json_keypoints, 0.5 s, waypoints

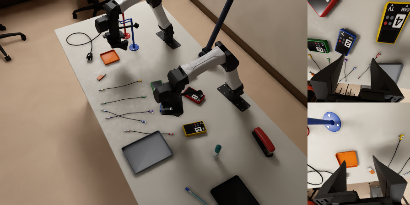R 398 -297 129, 4 2 -100, 6 100 2, 75. L 410 232 105, 4 -18 -98, 49 86 -14, 75. Camera 931 793 1178, -33 -49 -80, -82 58 -1
{"right": {"points": [392.2, -299.5, 248.4, 394.8, -344.8, 127.5, 400.5, -250.0, 129.5]}, "left": {"points": [405.7, 253.8, 222.8, 433.6, 273.1, 98.3, 387.0, 191.4, 111.4]}}

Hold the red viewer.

{"left": {"points": [459.1, 282.5, 193.3, 479.0, 241.6, 80.0, 437.8, 226.4, 87.0]}}
